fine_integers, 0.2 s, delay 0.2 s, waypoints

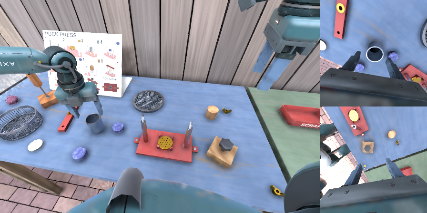R 336 -296 1156, 0 -1 -100, 87 -49 0, 68. L 495 184 950, -1 0 -100, 0 -100 0, 74. Base. Camera 109 -15 1327, 70 -13 -71, -18 -98 0
33605,-29597,115575,27117,15801,-101,6842,49457,18388,95039,-31404,2,131,7400,0,0,0

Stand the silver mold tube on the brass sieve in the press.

33690,-29622,115608,27005,15824,-40,6842,49384,17995,91839,-31424,-4,-6,7400,19,-47,3
